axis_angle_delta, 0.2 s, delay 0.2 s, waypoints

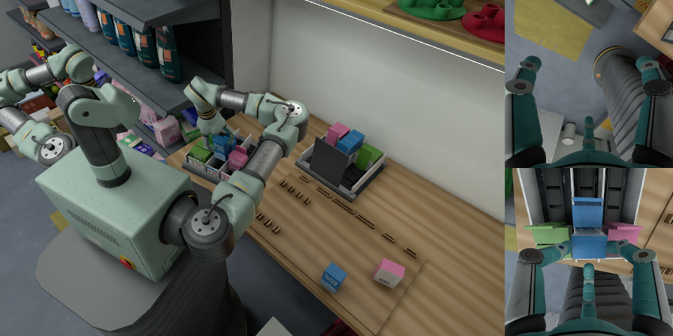R 436 46 149, 17 -5 -98, -50 -86 -4, 44, tips 0 -34 146, 30 18 146, -18 10 143. L 272 401 205, 0 0 -100, 68 -74 0, 142, tips 0 82 147, 71 -41 147, -71 -41 147. Base. Camera -200 -450 929, 57 32 -75, 50 -87 1

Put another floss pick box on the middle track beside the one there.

right position: 0.1 0.2 -2.5; rotation: -0.62 0.33 -0.71 0.4; gripper: 2.8; thumb: 0.0 1.0 -0.3; index: -0.9 -1.3 -0.4; middle: 0.0 0.0 0.0
left position: 0.0 -0.1 0.0; rotation: 0.46 -0.87 -0.20 0.3; thumb: 0.0 0.0 0.0
base: 0.0 0.0 0.0
